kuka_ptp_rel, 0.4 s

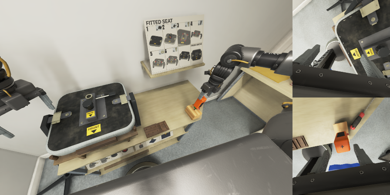R joints 110 69 -121 102 -76 4 -65, 442 -516 249, 0 0 -100, 12 -99 0, 65. L joints 145 38 -126 130 -74 38 -135, 377 313 453, -11 12 -99, 81 -57 -16, 110. Torso joints 811. Base. Head -15 50. Camera 125 -20 753, 62 -17 -77, -26 -97 0

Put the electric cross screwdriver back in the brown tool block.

R: PTP_REL {A1 8.60, A2 0.70, A3 -2.53, A4 9.33, A5 -3.69, A6 2.52, A7 7.69}
L: PTP_REL {A1 -0.09, A2 -0.08, A3 0.02, A4 -0.03, A5 0.04, A6 -0.05, A7 0.07}
